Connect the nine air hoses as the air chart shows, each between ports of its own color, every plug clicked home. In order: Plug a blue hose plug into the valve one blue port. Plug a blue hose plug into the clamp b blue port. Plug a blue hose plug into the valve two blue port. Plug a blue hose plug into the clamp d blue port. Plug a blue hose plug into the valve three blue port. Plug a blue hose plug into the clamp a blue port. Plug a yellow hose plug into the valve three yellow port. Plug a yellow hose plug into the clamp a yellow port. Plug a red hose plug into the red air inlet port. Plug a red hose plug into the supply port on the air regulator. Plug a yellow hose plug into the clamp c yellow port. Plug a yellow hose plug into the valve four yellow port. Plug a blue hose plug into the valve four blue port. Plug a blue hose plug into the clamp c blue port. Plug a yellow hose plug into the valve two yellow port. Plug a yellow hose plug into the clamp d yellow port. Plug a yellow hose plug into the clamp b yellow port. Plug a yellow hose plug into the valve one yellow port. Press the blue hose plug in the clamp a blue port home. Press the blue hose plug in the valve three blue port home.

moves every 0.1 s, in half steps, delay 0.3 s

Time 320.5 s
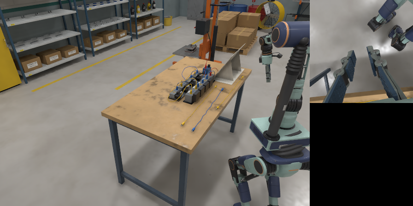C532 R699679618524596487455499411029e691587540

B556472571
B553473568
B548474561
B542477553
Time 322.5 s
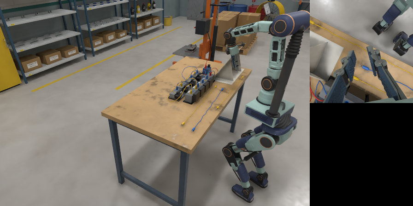C532 R658678670535594505514500401029e689587603

R463544476507472479500
R465546478507470479500
R465546478509470479500
R465546480511472481500
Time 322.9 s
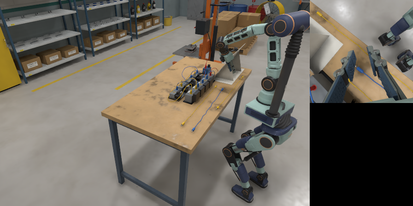C532 R650686666549585518535500406029e683589608

R465544480511472483500
R467546481513470484500
R465548480513470484500
R466546483512472486500
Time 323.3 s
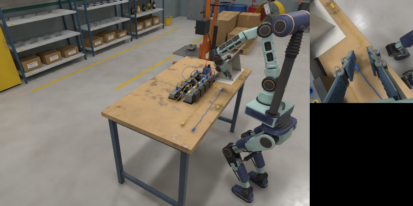C532 R642696661556575536555500416029e673592613

R468548487514470486500
R473550490516470486500
R477552492516472488500
R484552498511476492500
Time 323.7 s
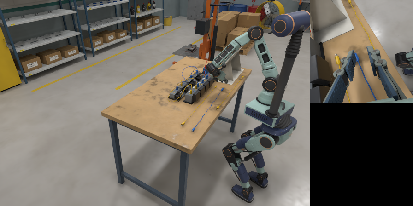C532 R635706657554563556572500431029e660598617

R492548501509484495500
R495538503505490497500
R497524504
R502512502
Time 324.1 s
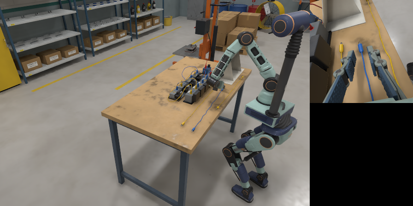C532 R630718656547551572584500446029e646607618

hold
hold
hold
R506500511500500500495
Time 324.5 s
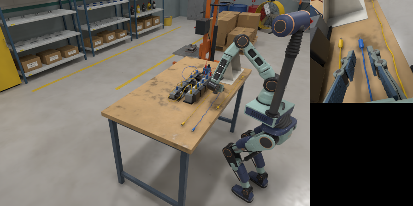C532 R630722657545550574585500448029e640612618

R514502524500502500500
R524506540
R527508547500502500500
R524514540
R518520529500502500500
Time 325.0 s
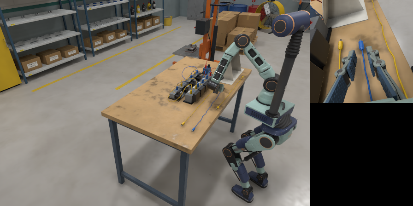C532 R632723659546550574585500448024e641611620

R512522516
R505516507
R502508502
hold
